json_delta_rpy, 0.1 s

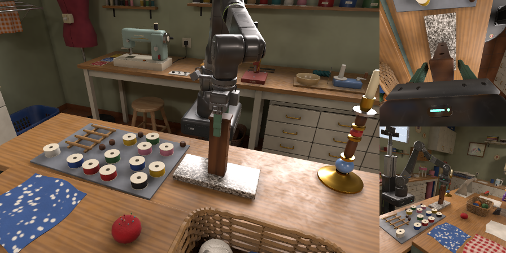R 534 136 199, 0 0 -100, -100 5 0, 76. Base. Camera 1212 255 570, -84 -27 -48, -31 95 0

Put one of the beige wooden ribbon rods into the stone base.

{"arm": {"position": {"x": -0.3, "y": 0.7, "z": 7.8}}}
